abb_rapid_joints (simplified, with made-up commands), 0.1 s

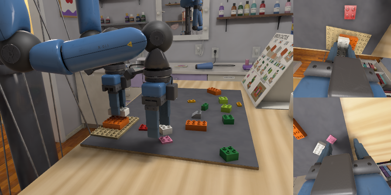R joints -17 3 96 0 -100 23, 426 -103 75, 0 0 -100, -9 -100 0, 71. L joints -47 -13 112 0 -99 44, 251 18 66, 0 0 -100, -6 -100 0, 30. Torso joints 832. Base. Camera 576 -623 321, -32 90 -29, 95 32 -5
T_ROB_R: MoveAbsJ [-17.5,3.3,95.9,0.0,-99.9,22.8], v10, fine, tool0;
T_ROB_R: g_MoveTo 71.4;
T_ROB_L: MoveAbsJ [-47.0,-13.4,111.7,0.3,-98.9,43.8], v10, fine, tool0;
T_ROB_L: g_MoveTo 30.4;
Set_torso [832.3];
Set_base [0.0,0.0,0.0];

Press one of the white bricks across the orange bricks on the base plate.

T_ROB_L: MoveAbsJ [-47.4,-13.6,111.5,0.5,-98.6,44.3], v30, fine, tool0;
T_ROB_L: g_MoveTo 0.0;
Set_base [0.1,0.2,0.0];
